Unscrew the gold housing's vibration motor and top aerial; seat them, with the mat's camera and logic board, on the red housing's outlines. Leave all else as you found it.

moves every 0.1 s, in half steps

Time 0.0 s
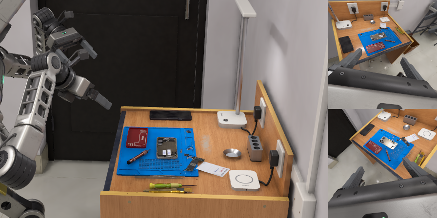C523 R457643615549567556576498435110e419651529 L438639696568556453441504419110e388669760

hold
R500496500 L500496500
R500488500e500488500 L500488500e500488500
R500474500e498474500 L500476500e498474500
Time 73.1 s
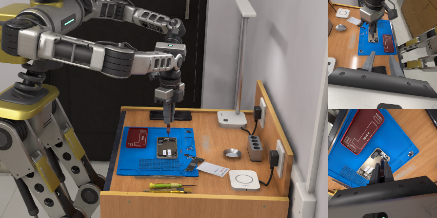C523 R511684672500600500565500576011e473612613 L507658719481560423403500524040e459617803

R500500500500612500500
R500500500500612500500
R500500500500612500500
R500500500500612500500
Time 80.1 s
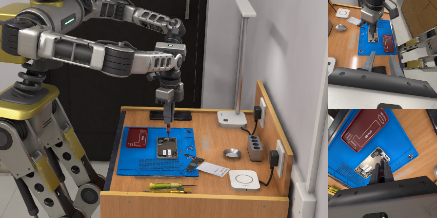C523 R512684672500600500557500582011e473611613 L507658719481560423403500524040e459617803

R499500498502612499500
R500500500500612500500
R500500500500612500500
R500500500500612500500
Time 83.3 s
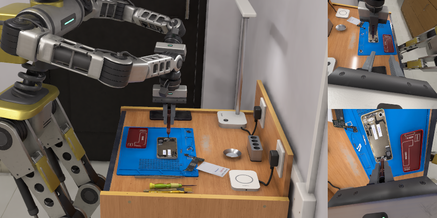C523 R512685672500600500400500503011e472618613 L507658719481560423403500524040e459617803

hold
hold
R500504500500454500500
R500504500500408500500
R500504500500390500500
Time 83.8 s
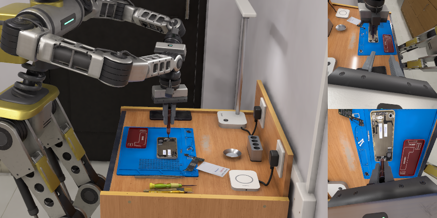C523 R512685672500600500404500471011e472617613 L507658719481560423403500524040e459617803

R500504500500388500500
R500504500500386500500
R500504500500386500500
R500504500500386500500
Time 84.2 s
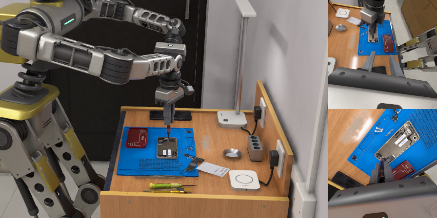C523 R512685672500600500448500415011e472616613 L507658719481560423403500524040e459617803

R500504500500386500500
R500504500500388500500
R500504500500388500500
R500504500500386500500
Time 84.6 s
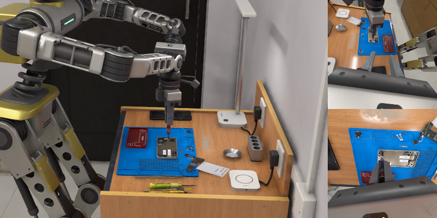C523 R512685672500600500537500407011e473614613 L507658719481560423403500524040e459617803

R500504500500386500500
R500504500500386500500
R500504500500386500500
R500504500500388500500
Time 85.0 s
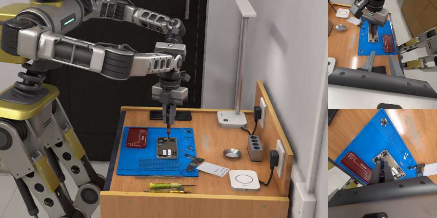C523 R512685672500600500594500465011e473613613 L507658719481560423403500524040e459617803

R500504500500388500500
R500504500500386500500
R499504498500386500500
R500504500501386502500
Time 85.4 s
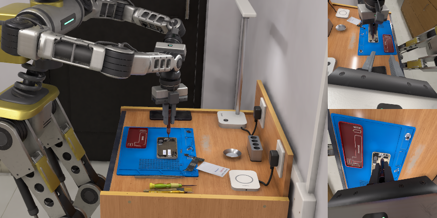C523 R512685672501600500589500545011e473612613 L507658719481560423403500524040e459617803

R500504500501386502500
R500504500500388500500
R500504500500388500500
R500504500500386500500
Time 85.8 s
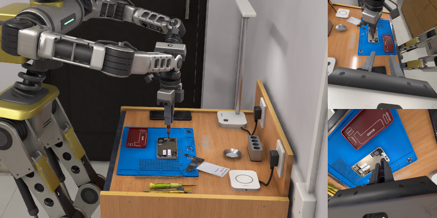C523 R512685672500600500527500596011e473611614 L507658719481560423403500524040e459617803

R500504500500394500500
R500504500500432500500
hold
hold
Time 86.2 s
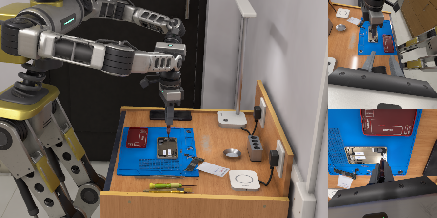C523 R512685672500600500477500597011e473611614 L507658719481560423403500524040e459617803

hold
R500502500
R500500500
R499496498
R499494498502506499500
R500496500500546500500
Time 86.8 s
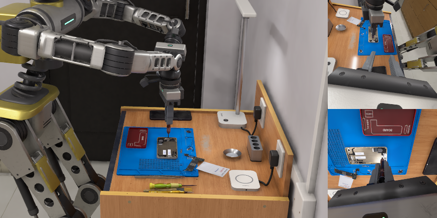C523 R512684672500600500479500598011e473611613 L507658719481560423403500524040e459617803

R500498500500588500500
R498500501500608500500
R500500500500610500500
R500500500500612500500
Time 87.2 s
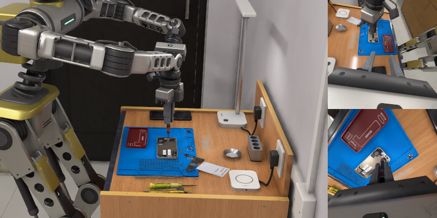C523 R512684672500600500557500582011e473611613 L507658719481560423403500524040e459617803

R500500500502612499500
R499500498502612499500e502498499
R500500500500612500500
R501498502500612500500
